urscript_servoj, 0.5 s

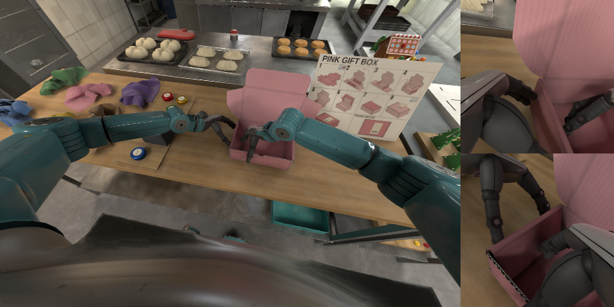R joints 65 22 -79 91 54 -58 61, 478 22 47, -30 31 -90, 93 30 -21, 96, tips 15 -12 123, 20 107 124, 4 106 125. L joints 64 44 -85 89 77 -19 62, 535 91 59, -11 -79 -61, -99 1 17, 96, tips 15 12 123, 20 -104 124, 4 -106 125. Torso joints 349. Base. Camera 123 13 542, 54 11 -83, 19 -98 0
servoj([1.1394, 0.3834, -1.3806, 1.5844, 0.9420, -1.0147, 1.0626]) # right
rq_move(0) # right
set_thumb([0.015, -0.012, 0.123]) # right
set_index([0.020, 0.107, 0.124]) # right
set_middle([0.004, 0.106, 0.125]) # right
servoj([1.1130, 0.7742, -1.4838, 1.5618, 1.3439, -0.3341, 1.0751]) # left
rq_move(0) # left
set_thumb([0.015, 0.012, 0.123]) # left
set_index([0.020, -0.104, 0.124]) # left
set_middle([0.004, -0.106, 0.125]) # left
set_torso([0.349])
set_base([0.000, 0.000, 0.0000])

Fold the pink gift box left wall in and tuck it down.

servoj([1.1888, 0.2923, -1.4060, 1.4177, 1.1778, -1.0037, 0.7867]) # right
set_index([0.022, 0.105, 0.124]) # right
servoj([1.0385, 0.7839, -1.4370, 1.5921, 1.1285, -0.2614, 1.2035]) # left
rq_move(22) # left
set_thumb([0.016, 0.012, 0.123]) # left
set_index([0.021, -0.096, 0.127]) # left
set_middle([0.004, -0.106, 0.126]) # left
set_torso([0.347])
set_base([0.000, 0.000, -0.0003])
